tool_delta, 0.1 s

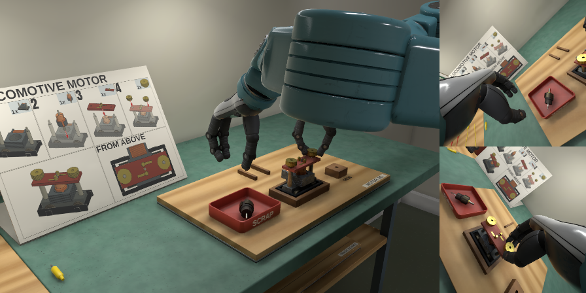R 215 358 912, 0 100 0, -90 0 43, 17, tips 14 31 123, 24 63 125, 7 63 125. L 30 301 724, 0 100 0, 69 0 -73, 42, tips 15 -18 124, 24 -75 125, 7 -75 125. Base. Camera 472, 0 36 93, 100 -1 0

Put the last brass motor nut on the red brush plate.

R500501501500500556485t502516495i498490497m500493497 L500500500500500500501t500499500i500500500m500500500 B500500500
